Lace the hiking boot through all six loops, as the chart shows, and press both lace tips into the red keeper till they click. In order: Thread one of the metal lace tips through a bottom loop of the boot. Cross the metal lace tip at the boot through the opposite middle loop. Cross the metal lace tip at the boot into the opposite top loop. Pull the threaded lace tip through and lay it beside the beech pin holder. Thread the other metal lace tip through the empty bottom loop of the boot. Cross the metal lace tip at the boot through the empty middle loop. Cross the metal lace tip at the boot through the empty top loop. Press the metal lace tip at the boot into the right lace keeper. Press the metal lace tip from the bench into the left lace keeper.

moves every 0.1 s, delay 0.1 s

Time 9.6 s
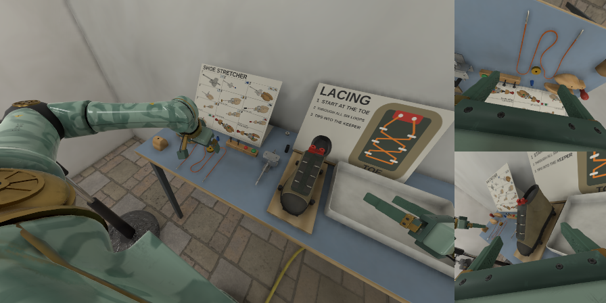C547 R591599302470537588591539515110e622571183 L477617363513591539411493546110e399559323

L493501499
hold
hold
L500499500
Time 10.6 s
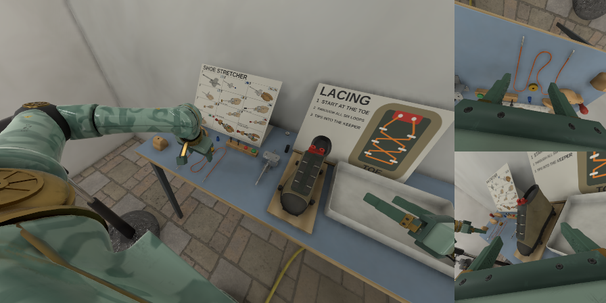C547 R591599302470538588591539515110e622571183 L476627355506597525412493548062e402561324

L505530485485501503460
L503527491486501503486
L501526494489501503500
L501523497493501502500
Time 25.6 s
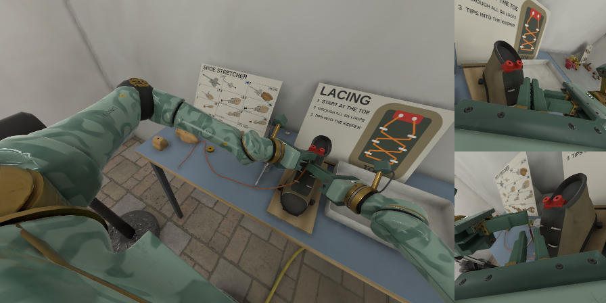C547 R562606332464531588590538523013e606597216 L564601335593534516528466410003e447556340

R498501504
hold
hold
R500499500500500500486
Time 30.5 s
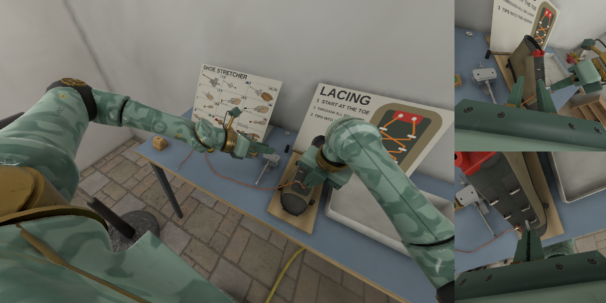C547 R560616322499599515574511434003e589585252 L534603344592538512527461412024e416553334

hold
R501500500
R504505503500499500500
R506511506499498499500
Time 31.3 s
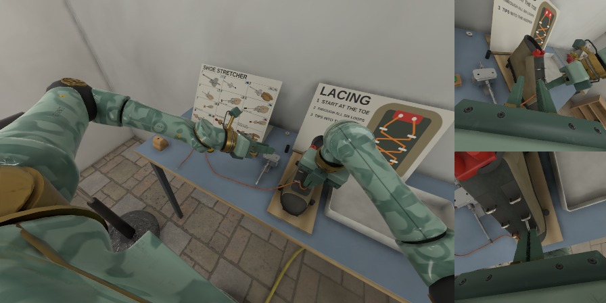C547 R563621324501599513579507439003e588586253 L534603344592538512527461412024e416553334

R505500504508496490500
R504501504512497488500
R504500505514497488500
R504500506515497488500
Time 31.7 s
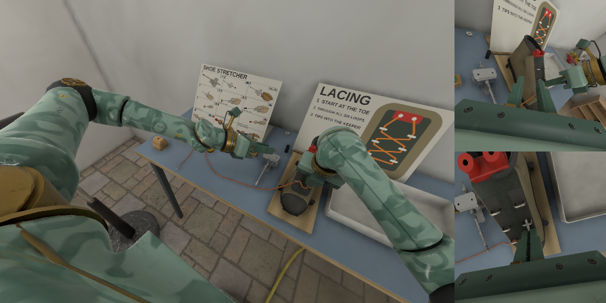C547 R565621326515595526583503444003e588588251 L534603344592538512527461412024e416553334

R505500506516498488500
R504501505514497489500
R502500503509498493500
R500500500504499497523
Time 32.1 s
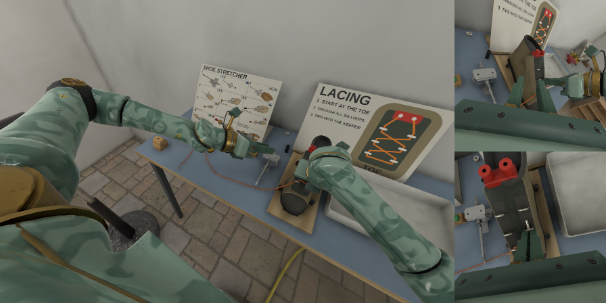C547 R567622329528584546585500448003e590592246 L534603344592538512527461412024e416553334

hold
hold
hold
R501499500
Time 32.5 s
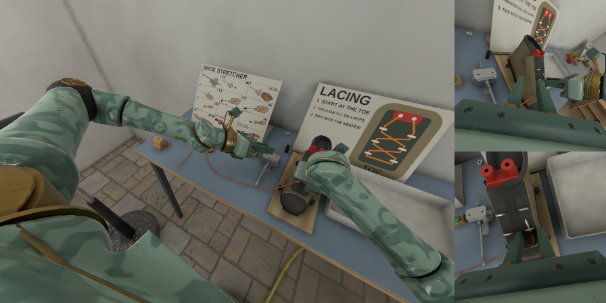C547 R567622329529583548586500448026e590593245 L534603344592538512527461412024e416553334

R501497502
R502495503
R503494505
R504493507
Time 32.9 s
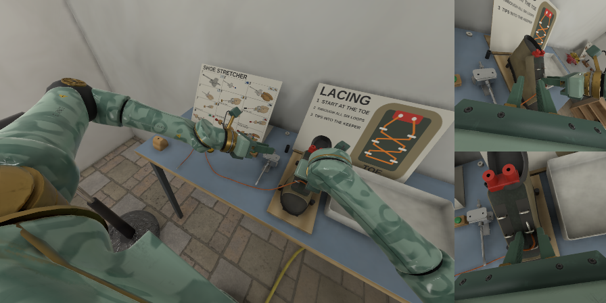C547 R567620330529583547586500448026e590592246 L534603344592538512527461412024e416553334

R505493508
R505493507
R503495504
hold
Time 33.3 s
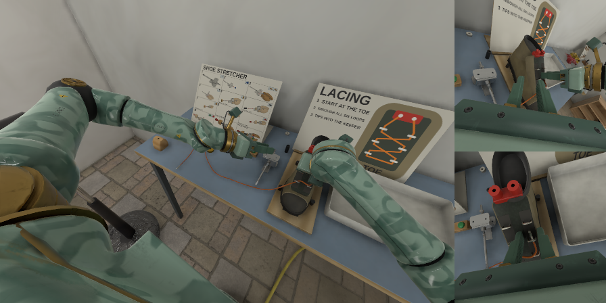C547 R569618333529583547585500448026e590590248 L534603344592538512527461412024e416553334

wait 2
R500500500
R500501501
R501502502
R501502502
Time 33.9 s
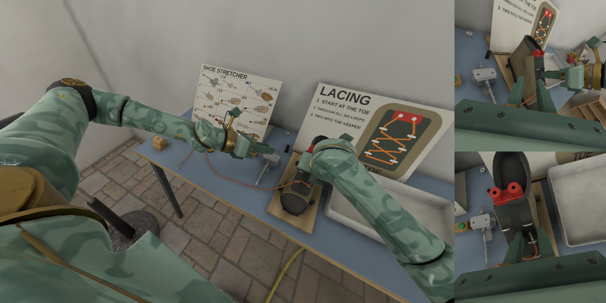C547 R569618333529583547585500448026e590590248 L534603344592538512527461412024e416553334

R501502501
R500499499
hold
R500500500
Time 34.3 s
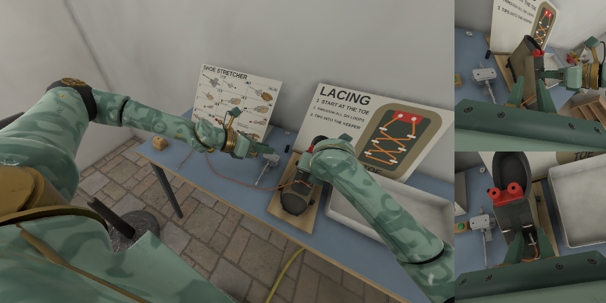C547 R570618334529583548586500448026e590590248 L534603344592538512527461412024e416553334

hold
hold
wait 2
R500500500500500500474
hold
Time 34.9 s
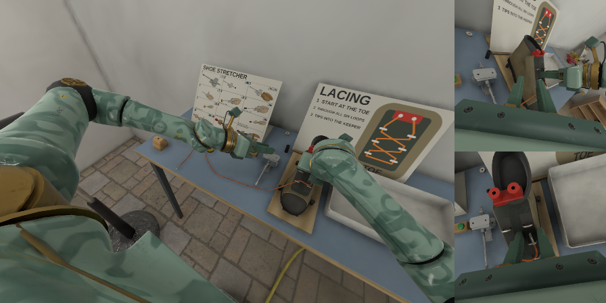C547 R570618334529583548586500448026e590590248 L534603344592538512527461412024e416553334

hold
R500499499
hold
hold
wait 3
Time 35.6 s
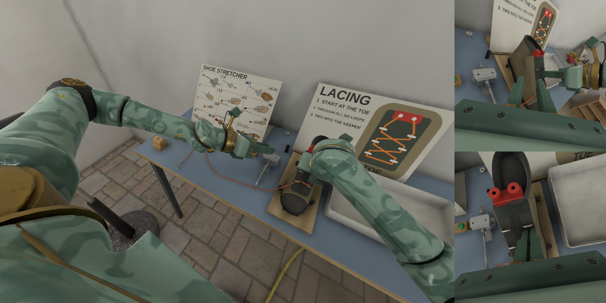C547 R570618334529583547585500448003e590590248 L534603344592538512527461412024e416553334

R499499500
hold
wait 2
R501497500503500498500
R501494501507500496500
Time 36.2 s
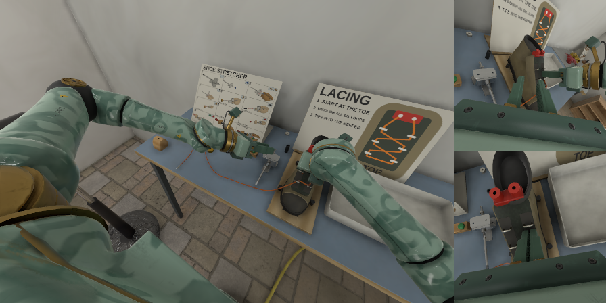C547 R570618334529583547585500448003e590590248 L534603344592538512527461412024e416553334

R500494500511500493500
R499494499515500491500
R499494499517500490500
R499494499516499490500
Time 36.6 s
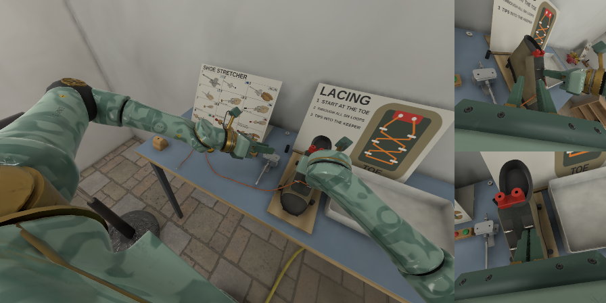C547 R570616334536572559585500448003e591592245 L534603344592538512527461412024e416553334

R499493499514499491500
R500492500512498494500
R502484502512492499500e520490490
R503478505511484504500e534478484 L503499498500500500522
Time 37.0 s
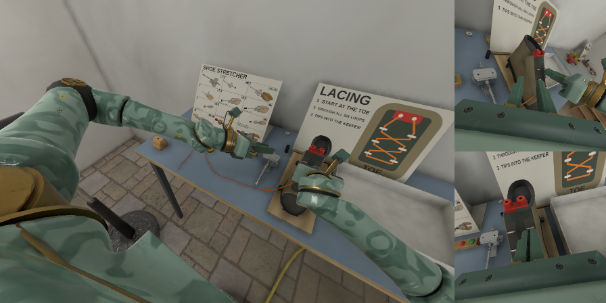C547 R570614334543553573586500449003e593594241 L534603344592538512527461412024e416553334

R504477507509478508500e540472480 L521498494501501499500
R503479508507476511500e538470477 L540497489501502498500
R502481508506475512500e533470478 L549497487501502498500
R502481508506474512500e528469481 L549496486501502497500
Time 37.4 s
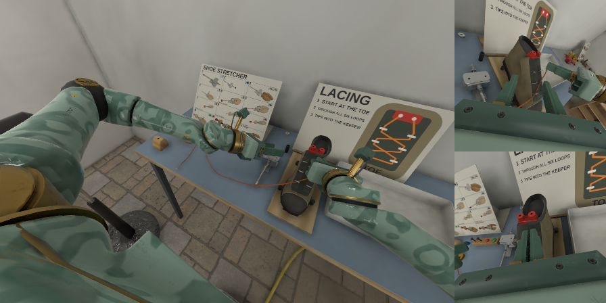C547 R571605337516545588596515475003e608584234 L542602342593536511525461411046e424555337

R501482508506474511500e523468485 L548496485501502497500
R502481507506477511500e518465493 L546496487501502497500
R503487504504486507500e511475497 L529497492
R502494502502494503500
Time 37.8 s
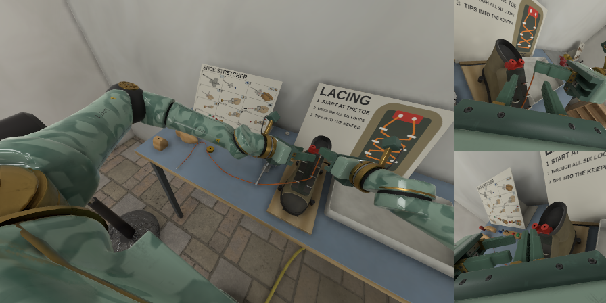C547 R571597341477536590594531511003e618571228 L563601336594532508521462410046e443558340

L499499499
hold
hold
hold
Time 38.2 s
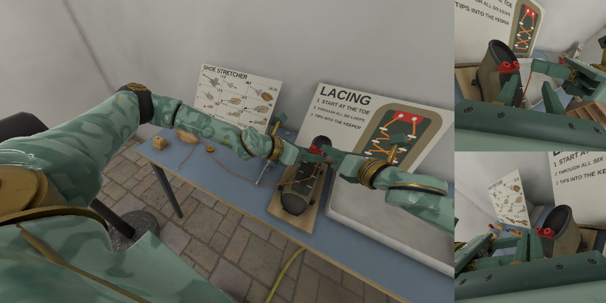C547 R571596341471534590593534517003e619568228 L566601335594532508521462410046e445559340

L508502501497499499468
L515504502494497497500
L516504501495497498500
L511502500
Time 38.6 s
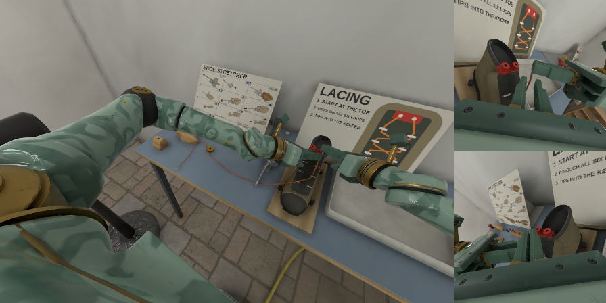C547 R571596341472534590593534517003e619568228 L569602336595530509522457412014e448562339

R500499499 L505500500
hold
hold
L500500499500500500486
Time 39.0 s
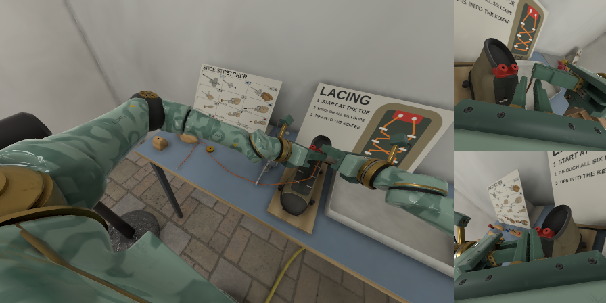C547 R572596341471534590593534517003e619568228 L572603336595530509523456413014e451563339

hold
hold
hold
hold
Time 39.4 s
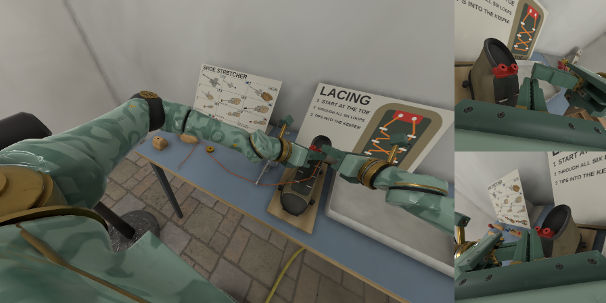C547 R572596341471534590593534517003e619568228 L572603336595530509523456413003e451563339

hold
R499499500500500500517
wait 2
R500500499 L500499500
R503497493500500500504
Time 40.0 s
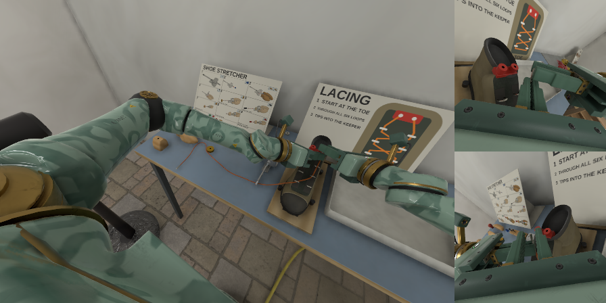C547 R571596341471534590593534517020e619567228 L572603336595530509523456413003e451563339

R508491482
R514493472 L499500498501495503500
R519502466499500502500 L497501497504486509500
R523511463498499502500 L495503496506480515500
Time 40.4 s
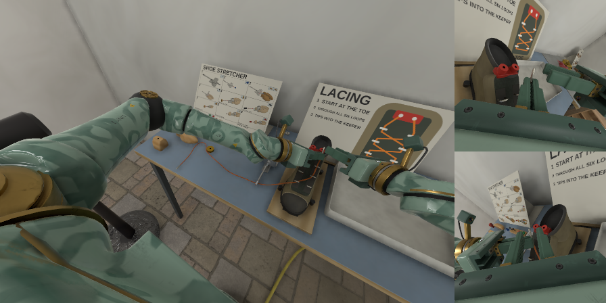C547 R575594334472534590593534517024e622566221 L572603336594532512526456414003e451562339

R524515463497499502500 L494506496506478518500e535473499
R524515463497499502500 L493507496504478519500e540478495
R524515463497499502500 L492506495501479520500e540481492
R519512471498499502500 L491507494495481521500e536481491
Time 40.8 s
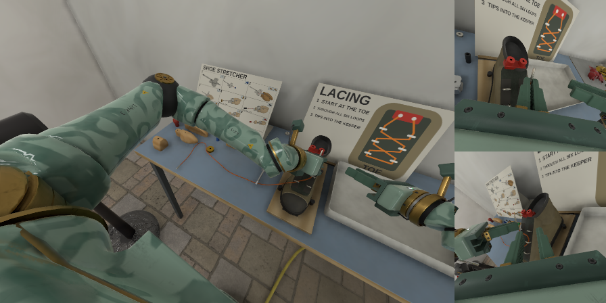C547 R585599319470536588592537516024e626562205 L569605334576550540558473423003e464552339

R509506486 L491507494489483521500e530480491
L490508495484486519500e523481492
L490508495480489517500e515485494
L491507495477492516500
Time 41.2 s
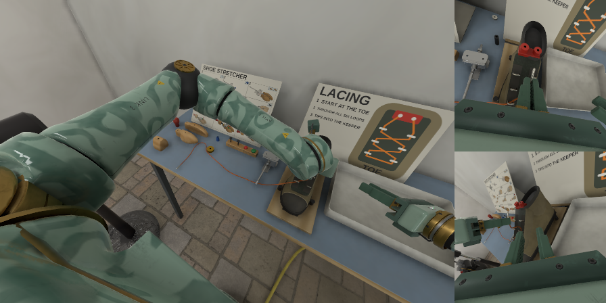C547 R590602312469537587591539516024e627558199 L565609332547575547581485443003e476544336

R500499499 L492506494475493515500
L492506494475493513500
L492507495475493513500
L493506496481495510500
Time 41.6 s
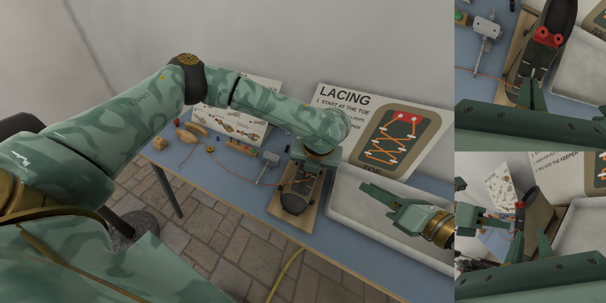C547 R590602312469537587591539516024e627558199 L562612330524595521590487457003e479542334

L497502497490498505500
hold
hold
hold
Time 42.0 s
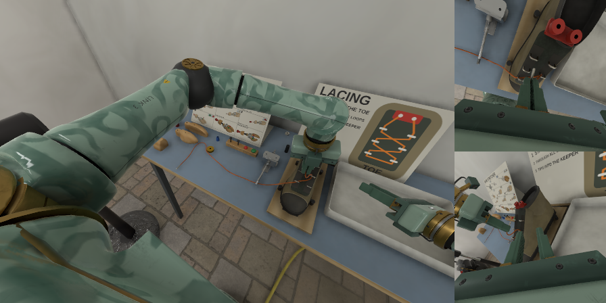C547 R590602312469537587591539516024e627558199 L560613329514599505592489463003e481544333

hold
hold
L499500500
hold
L499500500
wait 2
L500505504500501501500
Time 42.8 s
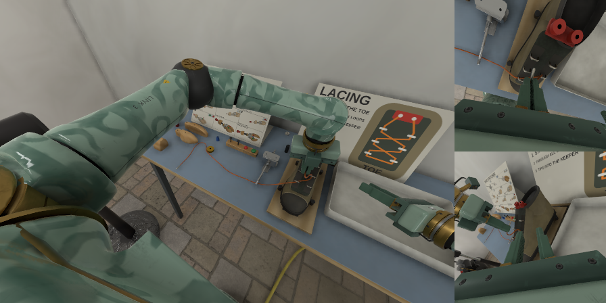C547 R590602312469537587591539516024e627558199 L560613329514599505592489463003e481544334

L501510507501502501500
L501509508502503502500
L500505507502505503500
L501501506504506502500
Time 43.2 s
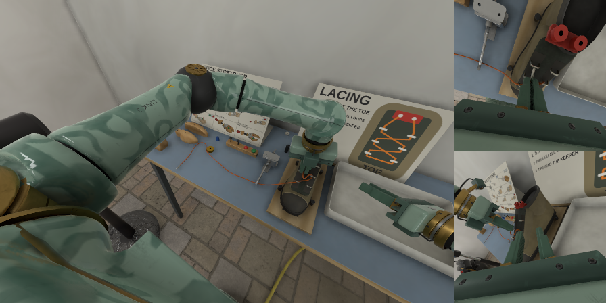C547 R590602312469537587591539516024e627558199 L561617332512599506591491460003e482546333

L502499506508506501500
L502499506513505498500
L502501505516503494500
L502500506517502492500
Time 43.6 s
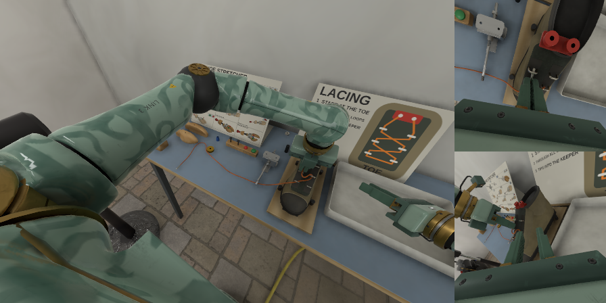C547 R590602312469537587591539516024e627558199 L562617335514597519588497452003e484546332

L502500506518503492500
L503500507518503492500
L503500506516503492500
L502500503510502495500
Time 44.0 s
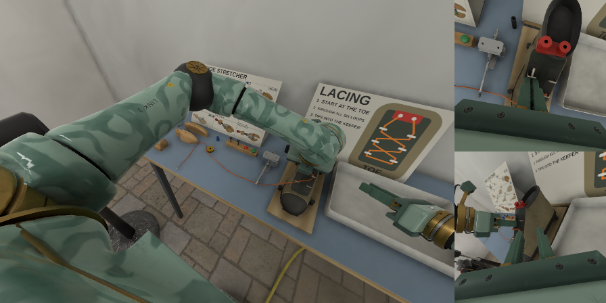C547 R590602312469537587591539516024e627558199 L563618338526587542585499448003e482545333

L500500501504500498523
hold
hold
hold
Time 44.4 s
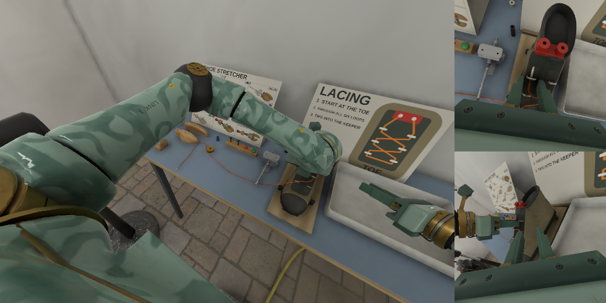C547 R590602312469537587591539516024e627558199 L563618338529583547585500448026e482546333

L500499500
L501497501
L502495503
L503494505
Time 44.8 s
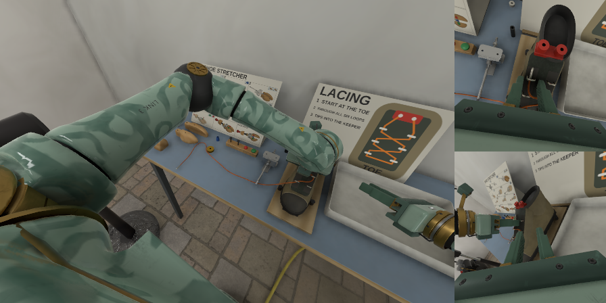C547 R590602312469537587591539516024e627558199 L563617339529584547585500447026e482545333

L504493507
L504493508
L504493507
L502495504
